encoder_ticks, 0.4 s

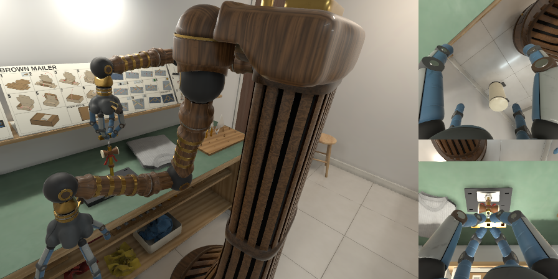R joints -1 88 -94 90 87 -86 56, 569 223 310, 1 0 -100, 81 58 1, 20, tips 0 -20 178, 20 -1 177, -1 20 178, -20 2 178. L joints -46 21 114 123 -21 -113 12, 306 550 67, 0 0 -100, 0 -100 0, 195, tips 0 110 179, 110 0 179, 0 -110 179, -110 0 179. Torso joints 471. Base. Camera -283 774 791, 47 -76 -45, -82 -56 10
2036,3044,977,3069,3034,1071,2681,20,0,-20,178,20,-1,177,-1,20,178,-20,2,178,1524,2285,3349,3453,1814,762,2182,195,0,110,179,110,0,179,0,-110,179,-110,0,179,471,0,0,2048

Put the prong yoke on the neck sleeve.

2034,3024,956,3068,3006,1091,2687,5,-1,-9,172,7,9,170,10,7,170,-5,-9,170,1522,2287,3354,3448,1814,769,2181,195,0,110,179,110,0,179,0,-110,179,-110,0,179,475,0,0,2048
